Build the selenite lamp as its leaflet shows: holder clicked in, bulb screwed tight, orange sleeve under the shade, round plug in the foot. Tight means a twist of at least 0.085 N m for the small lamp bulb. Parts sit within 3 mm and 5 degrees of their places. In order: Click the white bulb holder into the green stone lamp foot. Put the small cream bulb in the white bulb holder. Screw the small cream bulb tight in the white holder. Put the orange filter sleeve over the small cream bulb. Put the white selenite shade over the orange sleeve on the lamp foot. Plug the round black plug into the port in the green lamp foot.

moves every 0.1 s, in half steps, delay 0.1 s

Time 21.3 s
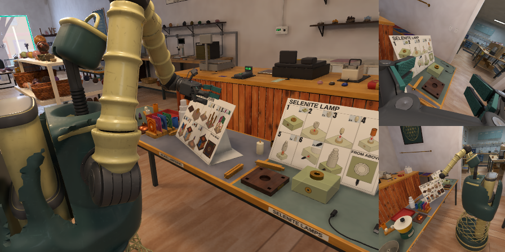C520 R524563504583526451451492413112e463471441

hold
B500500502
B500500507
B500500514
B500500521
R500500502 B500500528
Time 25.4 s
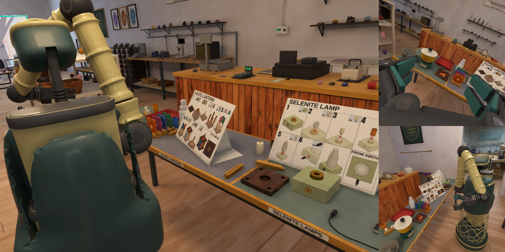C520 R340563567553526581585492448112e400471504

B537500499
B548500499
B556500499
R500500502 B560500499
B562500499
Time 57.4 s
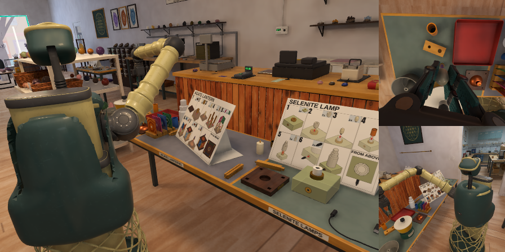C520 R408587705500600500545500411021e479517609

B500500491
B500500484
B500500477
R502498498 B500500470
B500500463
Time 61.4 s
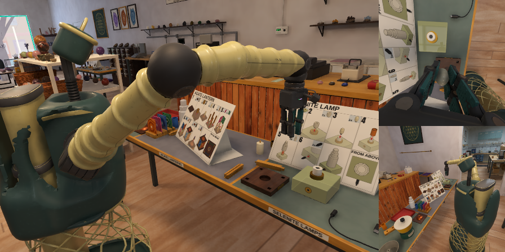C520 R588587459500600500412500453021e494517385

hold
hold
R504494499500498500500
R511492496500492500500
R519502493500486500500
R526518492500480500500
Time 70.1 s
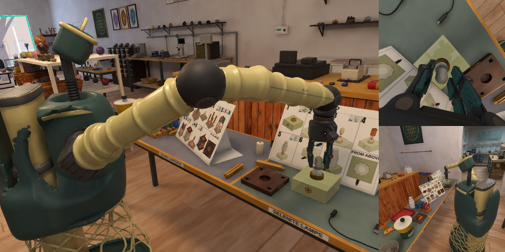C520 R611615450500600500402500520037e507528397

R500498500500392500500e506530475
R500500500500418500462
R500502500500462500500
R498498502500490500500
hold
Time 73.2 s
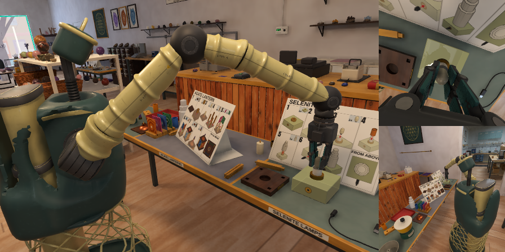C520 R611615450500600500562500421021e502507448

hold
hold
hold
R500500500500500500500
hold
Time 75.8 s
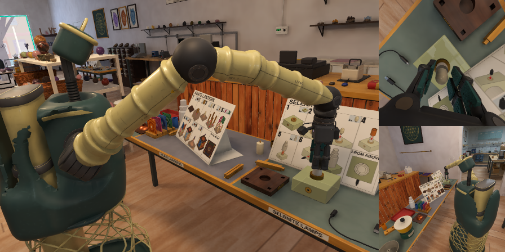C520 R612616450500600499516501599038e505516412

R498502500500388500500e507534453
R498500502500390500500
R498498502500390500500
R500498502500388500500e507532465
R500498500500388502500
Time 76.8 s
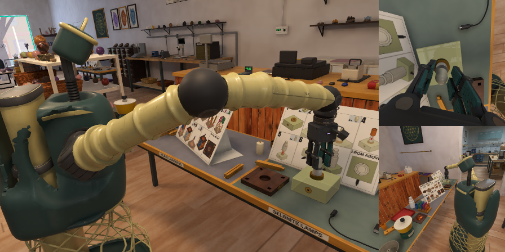C520 R611616450500600500406499465034e509533392

hold
R500500500500502500500
R500500502500536500500e499496504
R500500502500578500500
R500500502500602500500
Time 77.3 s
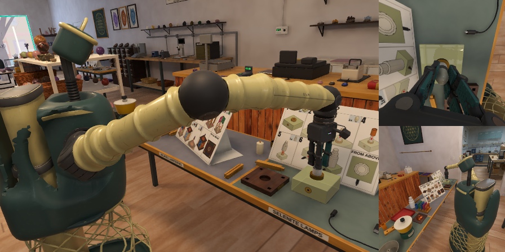C520 R611616450500600500407500463021e509533392

R500500502498610500500e494472525
R500502502498612500500
R500502500498610500500
R500502500498610500500e493470535
R500502502498612500500
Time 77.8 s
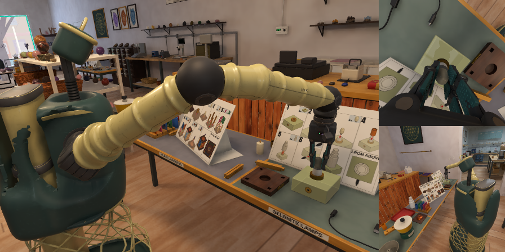C520 R611616450500600500419500559021e507525399

R500502500498612500500e494470540
R500502500498614500500
R500502500498616500500
R500502500498616500500e494472554
R500504500498616502500
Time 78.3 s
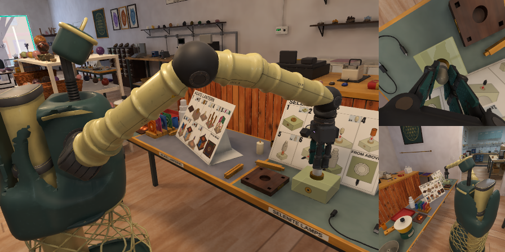C520 R611616450500600501512499599021e505517411

R500504500498618502500
R500504500498618502500e496476564
R498504500496616501500
R498504500498616502500e496484566
R498504500498616502500
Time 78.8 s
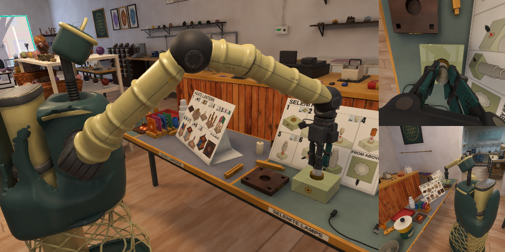C520 R612616450500600501594500534021e503510426

R498504500498616502500e499492573
R498506500498616502500
R498506500498618502500e501498575
R498506500498618502500
R498506500498598502500
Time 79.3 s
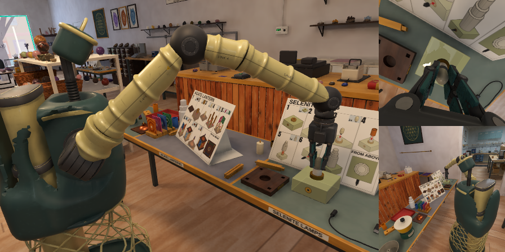C520 R612616449501600501573500432021e502507445

R498506500498552502500
R498506500498516502500
hold
hold
R500500500500500500500
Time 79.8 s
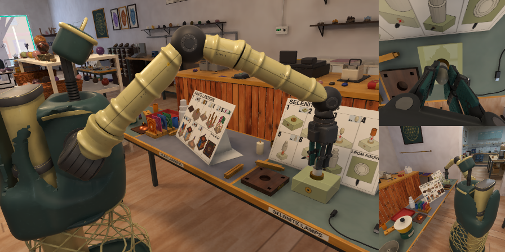C520 R612616450501600500535500406021e502508454

hold
hold
hold
R500500500500500500500
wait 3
R500500500500500500517
R498502500500498500500
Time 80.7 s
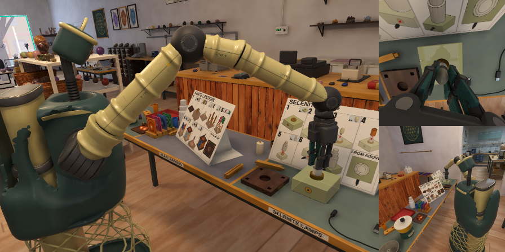C520 R612616450501600500534500406021e502508454

R498504500498496502500
hold
R500500502500494500500
R498500502500456500500
R498500500500410500500
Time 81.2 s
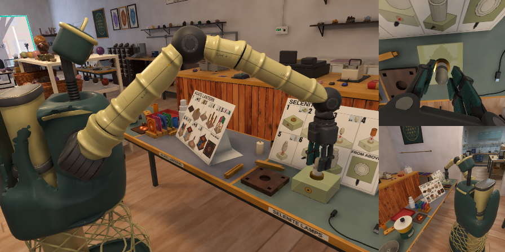C520 R611616449500600500537500407038e502508454

R500498500502388500500e503500428
R502498500502384500500
R502498500500384500500
R500498502500384500500e505508428
R499498504502384500500
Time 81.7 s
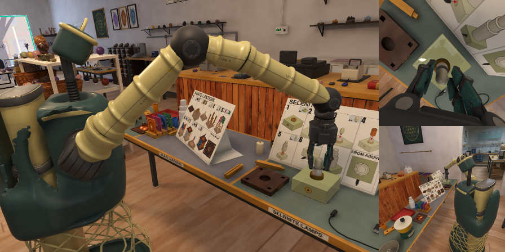C520 R612617449500600499598500479038e503508438

R500498500502384500500
R500500500502382502500e506522432
R497500504500384502500
R498498502500384500500e505526438
R498498502502384500500
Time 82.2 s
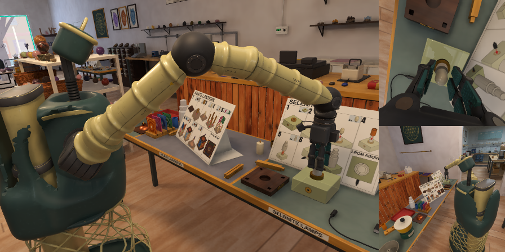C520 R611616450500600499563501577038e504513420

R500498500502384500500
R500500500502384500500e508532449
R500500502500384500500
R498500500500388500500e507532456
R498498502500390500500
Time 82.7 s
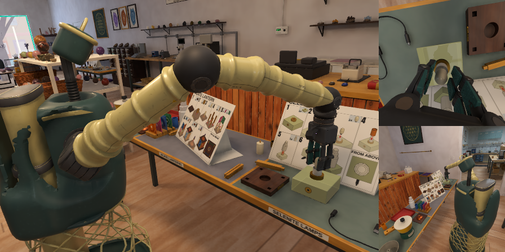C520 R611616450500600500460500592038e506521405

R498500500500390502500
R500500500500388502500e507534465
R500498500502388500500
R500500500502390500500
R500498502500392500500e506530475
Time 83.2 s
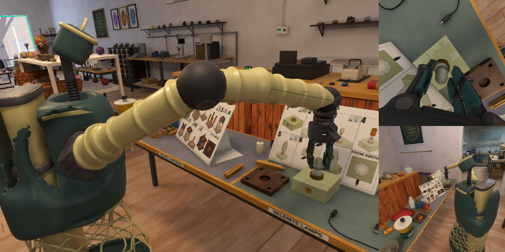C520 R611616449500600500401500512038e508529395

R500498502500414500462
R498500500500456500500
hold
hold
R498500502500522500500
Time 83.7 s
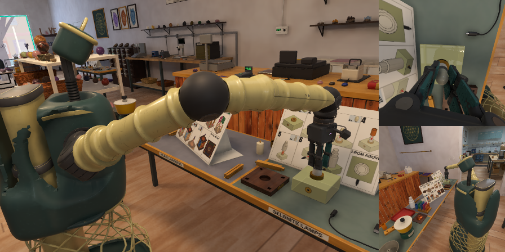C520 R611616449500600500412500453022e509534391

R498500502500562500500
R499500504500594500500e497480520
R499502504500608500500
R499502504500612500500
R500502502500612500500
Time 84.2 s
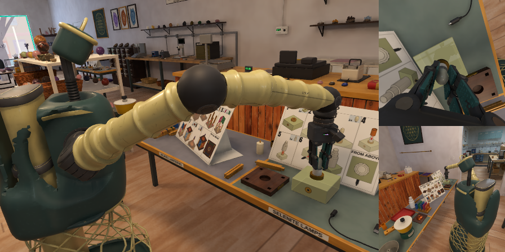C520 R611616450500600499401500512022e508530395

R499502504500610500500e495472532
R500502502498610500500
R500504502498612500500
R502504502498614500500e496472542
R502504502498616500500
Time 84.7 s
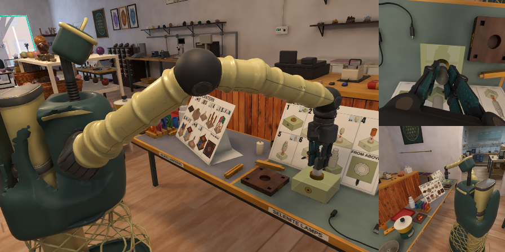C520 R611616450499600500461500592022e506521405

R502506502498616500500
R500506502498616498500e494472554
R500508502498618498500
R500508500498618500500
R500508500498616502500e498482566
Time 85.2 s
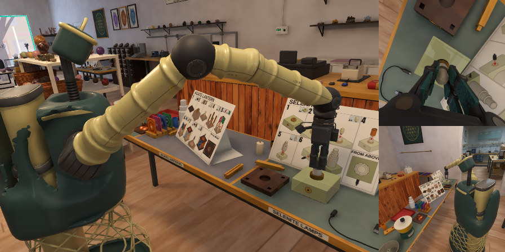C520 R611616450500600501564499577022e504513418

R500510500498616502500e498486564
R500510500498618502500e500488569
R500512500498618502500e499490573
R498512500498618502500e501494577
R498514500498614502500e501500575
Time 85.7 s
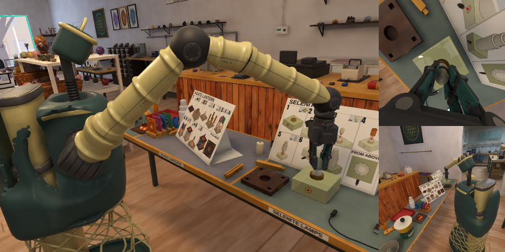C520 R612616450500600500598500478021e503508436

R498514500498588502500e502504557
R498514500498558502500
R498514500500542502500
R498514500500540502500
R498514500500540502500
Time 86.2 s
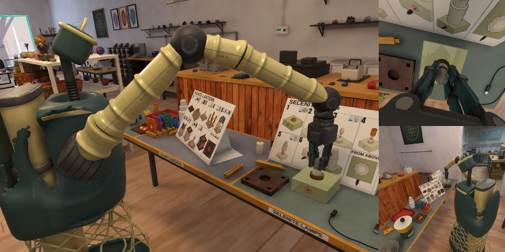C520 R612616450501600500558499419021e502508449

R498514500500536502500
R498514500500524502500
hold
hold
R500502500500500500500
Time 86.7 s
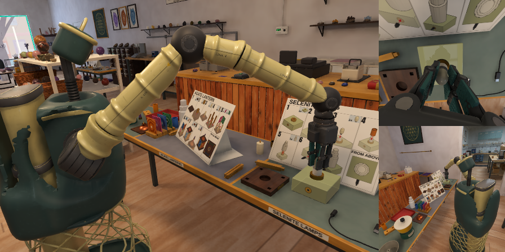C520 R612616450501600500535500406021e502508454

hold
hold
hold
R500500500500500500500
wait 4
R500500500500500500524
hold
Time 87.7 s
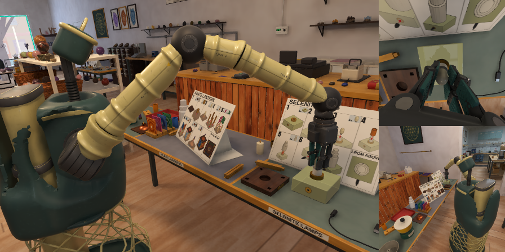C520 R612616450501600500535500406021e502508454

hold
hold
hold
hold
R498490502
R498472502500498502500
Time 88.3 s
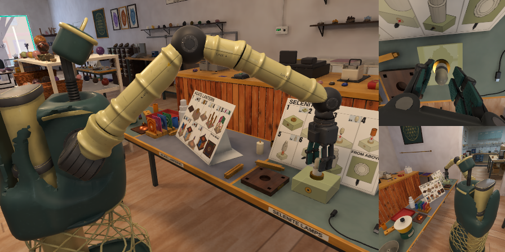C520 R612616450501600500535500406046e502508454

R494446499498496500500
R488424498496490497500
R480420497497482493500
R478436497495474491500
R481454495494468489500
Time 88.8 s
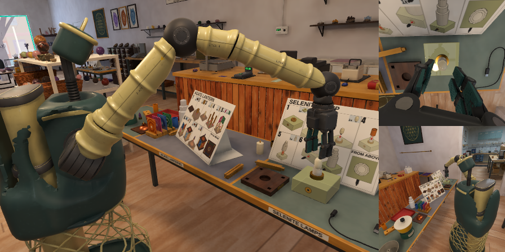C520 R609602449503600498542497409046e495501454

R483466495494466489500e459462480
R482468497494466489500
R483468495494466489500
R484470498494466487500
R484470500496466487500
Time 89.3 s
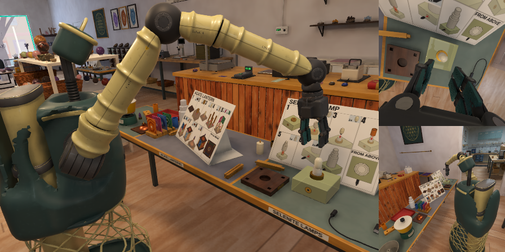C520 R604591448515599495567487427046e484491449

R482470497496466489500
R484470496494466489500
R484468498494466489500
R480466497494466487500e458474455
R479464495496470489500
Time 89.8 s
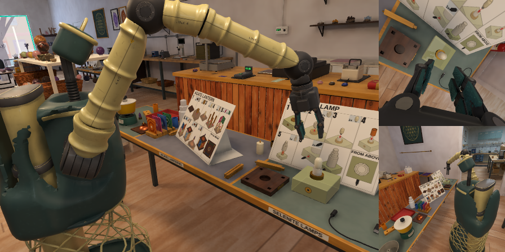C520 R600583447527596497585475453046e473483442

R479462495497474491500
R480464497497480493500
R482468499497488495500
R486476500498494498500
hold
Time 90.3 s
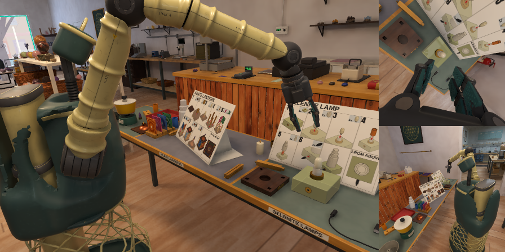C520 R595574446535594500590466473046e462477433

R500498500
R500500500
hold
B500500502
B500500506
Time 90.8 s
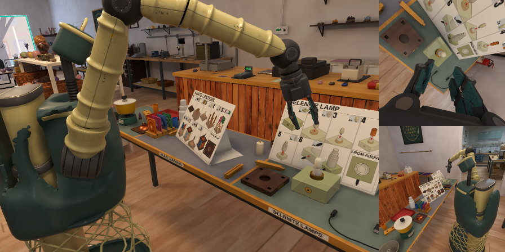C520 R594573446535594500590466474046e461477432

B500500513
B500500520
B500500526
R501500504 B500500533
B500500540
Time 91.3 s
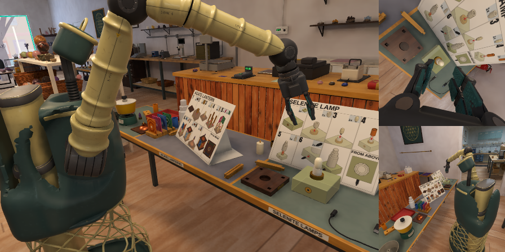C520 R596573458535594502592466479046e464477437

B500500546
B500500551
R498498502 B500500556
B500500561
R499498504500498500500 B500500566
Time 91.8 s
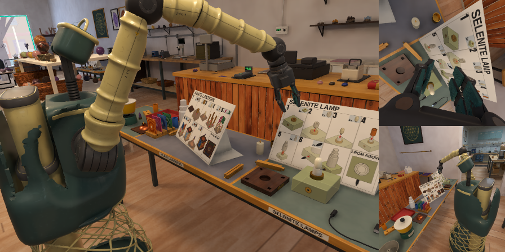C520 R598573499534594508594466496046e472477455

B500500571
B500500574
R498500502 B500500577
B500500580
R498498502 B500500582
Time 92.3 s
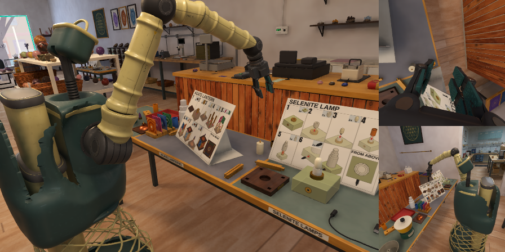C520 R589573553531594516592466519046e478477483

B500500583
B500500585
B500500585
B500500585
B500500584
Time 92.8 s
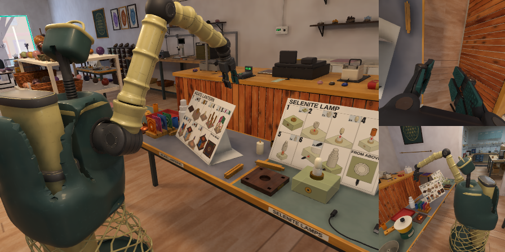C520 R555573623524594526580466549046e475477516

B500500583
B500500581
B500500579
B500500576
B500500573
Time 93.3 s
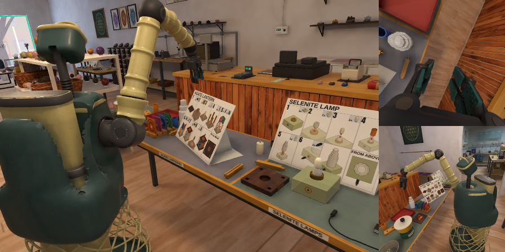C520 R505573673515594532561466571046e462477547

B500500569
B500500564
B500500560
R502500498 B500500555
B500500549
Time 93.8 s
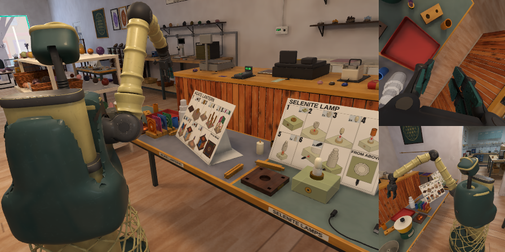C520 R455573700506594535541466585046e444477567

B500500543
R500498498 B500500537
R500498498 B500500531
B500500524
R502500498 B500500517
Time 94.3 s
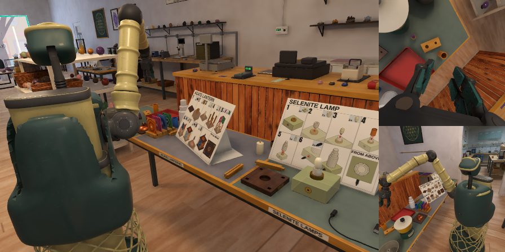C520 R421573710501594535528466590046e432477578

R504500499 B500500510
hold
hold
R500502500500502500516
R505522507501514504500
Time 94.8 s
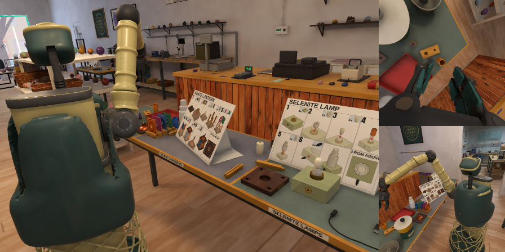C520 R414573712499594535524466591046e429477579

R510544514500528510500
R515558519500544516500
R517562521501556520500
R513560518503560523500e465518533
R514556516503560523500e467518533
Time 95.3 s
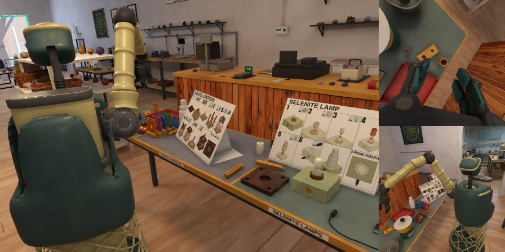C520 R417584716500593536555470578062e422480586

R516554517503562523500e463520533
R514554516503562523500
R510556516501560522500
R513558518501558522500e441532540
R513558520503552521500e429538542
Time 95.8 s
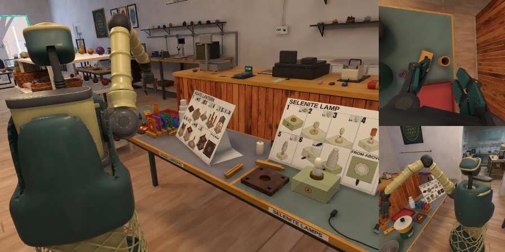C520 R421600720500593537593487534062e412486595

R509556520502544516500e431540540
R508546515500530510500e448536535
R504536513501518504500
R501520506502508502500
hold
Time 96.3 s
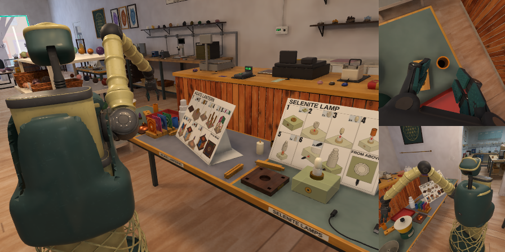C520 R424613725501593537600500499062e398495605

hold
hold
R499518510
R501536520
R502552527
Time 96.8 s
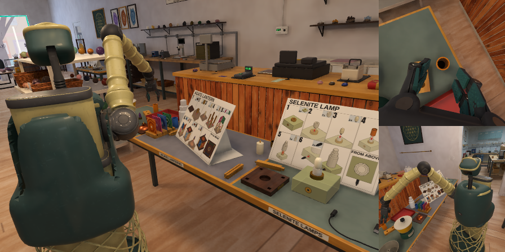C520 R424615726501593538600500498062e398497607

R500556526
R501550522
R499540518
R500530512
R499522506
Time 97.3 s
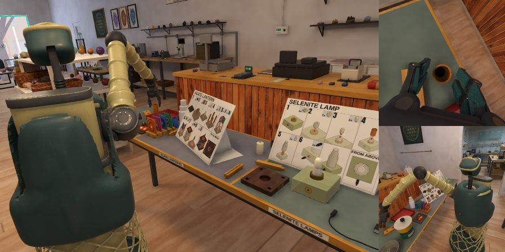C520 R424629733501593538600500498062e399505616

R499510504
hold
hold
R498498500500500498469
hold
